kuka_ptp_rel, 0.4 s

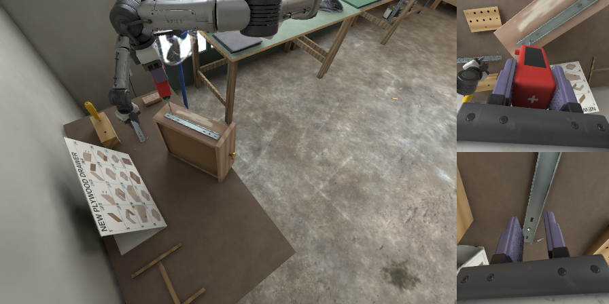R joints 44 44 -71 70 64 -67 -53, 523 -366 842, -1 0 -100, -98 19 1, 30. L joints 104 -5 -101 65 110 -98 21, 533 -86 1256, -12 18 -98, 73 69 4, 42. Torso joints 502. Base. Camera 964 337 1700, -50 -19 -85, -43 90 5

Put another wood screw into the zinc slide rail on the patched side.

R: PTP_REL {A1 -1.57, A2 1.65, A3 3.04, A4 -2.68, A5 1.35, A6 0.70, A7 24.89}
L: PTP_REL {A1 0.06, A2 0.00, A3 0.03, A4 -0.03, A5 0.03, A6 -0.06, A7 -0.02}
L: GRIP(32.1)
